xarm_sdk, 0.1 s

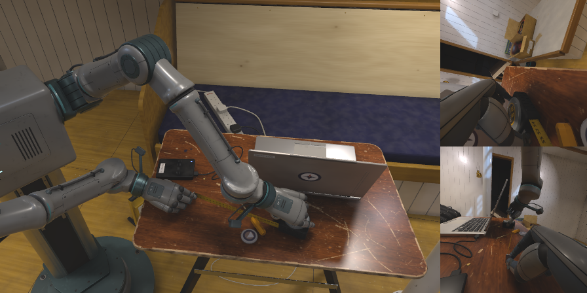R 388 317 778, 16 65 -74, 93 16 34, 0, tips 16 42 120, 17 53 120, 7 32 70, -8 28 65, -17 31 56. L 633 465 791, -10 51 -85, -94 -34 -9, 43, tips 16 -4 123, 12 -91 121, 7 -33 70, -8 -29 64, -17 -31 57. Camera 927 -23 1552, -56 47 -68, 65 76 -2
right.set_servo_cartesian([388.1, 317.4, 778.3, 155.6, -35.5, 114.3])
right.set_gripper_position(0)
right.move_thumb(15.8, 41.7, 120.1)
right.move_index(17.3, 53.0, 120.3)
right.move_middle(6.7, 32.1, 70.3)
right.move_ring(-8.0, 28.3, 64.6)
right.move_little(-16.9, 30.5, 56.2)
left.set_servo_cartesian([633.3, 464.8, 790.9, -174.2, 30.8, -67.4])
left.set_gripper_position(396)
left.move_thumb(16.0, -3.6, 122.8)
left.move_index(12.5, -91.2, 121.4)
left.move_middle(6.6, -32.6, 69.8)
left.move_ring(-7.5, -28.5, 63.8)
left.move_little(-17.2, -30.8, 56.6)

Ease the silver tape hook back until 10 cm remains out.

right.set_servo_cartesian([388.0, 317.8, 778.7, 155.3, -35.4, 114.5])
right.move_thumb(20.8, 73.3, 100.7)
right.move_index(24.4, 18.8, 99.7)
right.move_middle(6.7, 32.1, 70.1)
right.move_ring(-8.2, 28.4, 63.2)
right.move_little(-16.5, 30.5, 56.7)
left.set_servo_cartesian([633.8, 466.9, 788.7, -173.3, 30.8, -67.0])
left.set_gripper_position(258)
left.move_thumb(21.1, -47.2, 112.8)
left.move_index(17.7, -47.9, 118.0)
left.move_middle(6.6, -32.7, 69.4)
left.move_ring(-7.7, -28.6, 62.3)
left.move_little(-16.5, -30.9, 57.3)
